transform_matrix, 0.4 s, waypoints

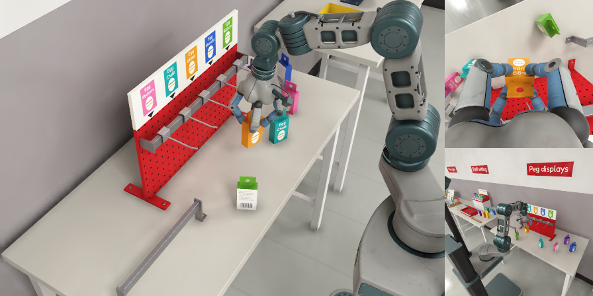R 554 -92 214, 11 0 -99, 90 43 10, 40, tips 0 -29 157, 30 0 156, 0 29 156, -30 0 156. Base. Camera 95 866 1073, 37 -64 -67, -87 -50 0
matrix: -0.427 0.897 0.115 0.554 0.903 0.430 0.001 -0.092 -0.049 0.104 -0.993 0.214; gripper: 0.040; thumb: 0.000 -0.029 0.157; index: 0.030 0.000 0.156; middle: 0.000 0.029 0.156; ring: -0.030 0.000 0.156
base: 0.000 0.000 0.000

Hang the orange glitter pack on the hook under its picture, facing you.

matrix: -0.679 0.719 0.147 0.590 0.730 0.683 0.034 -0.094 -0.076 0.130 -0.989 0.209; gripper: 0.025; thumb: 0.000 -0.023 0.154; index: 0.021 0.000 0.153; middle: 0.002 0.020 0.153; ring: -0.021 0.000 0.153
